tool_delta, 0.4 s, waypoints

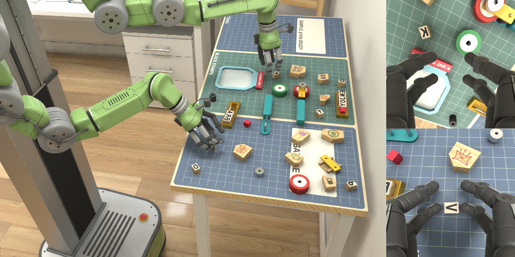R 21 871 892, 65 75 -10, -16 0 -99, 29, tips 18 -23 146, 18 22 146, -18 22 146, -18 -22 146. L 229 809 1190, 14 99 3, 20 0 -98, 37, tips 18 26 147, 18 -27 147, -18 -27 147, -18 27 146. Base. Camera 916, -4 68 73, 100 6 0

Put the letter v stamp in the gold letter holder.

R496501505500500500502t500500500i500502501m500502501r500498501 L500500500t500501500i500499500m500500500r500501500
